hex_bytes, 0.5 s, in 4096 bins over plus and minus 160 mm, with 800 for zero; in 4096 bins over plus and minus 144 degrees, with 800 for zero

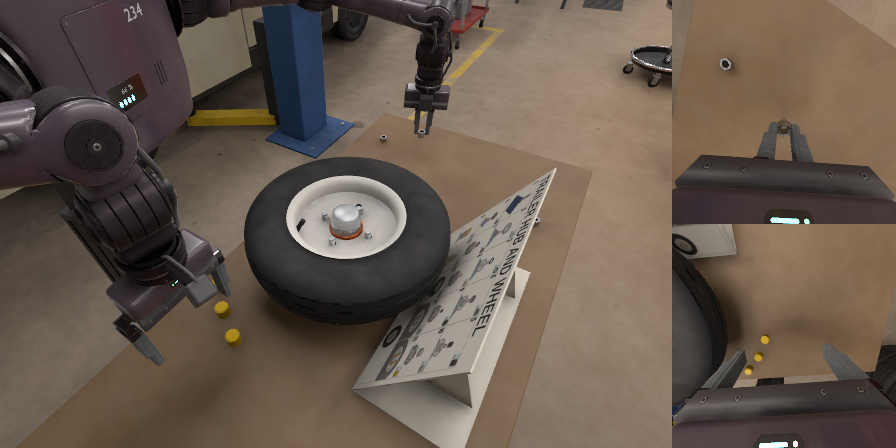R -212 443 266, -1 100 1, -55 0 -84, 110. L 219 560 922, 1 100 0, 98 -1 -21, 18. Base. Camera 664, -3 71 71, 100 4 0

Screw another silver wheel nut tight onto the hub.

8038048028008008000003236653F97FD800731EB7800800800
